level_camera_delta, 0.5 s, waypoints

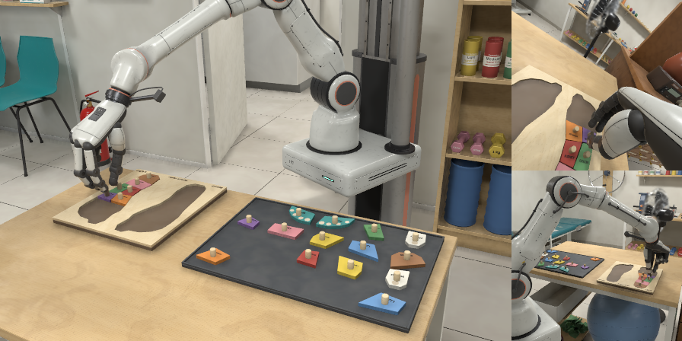R -387 530 1164, -1 100 0, -65 -1 -76, 14, tips 21 48 177, 34 84 178, 9 85 178, -14 58 92, -31 56 83. Camera 588, -2 40 91, 100 4 0

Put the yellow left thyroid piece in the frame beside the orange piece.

R664479398500497500502t500499500i500501500r500500501l501499502
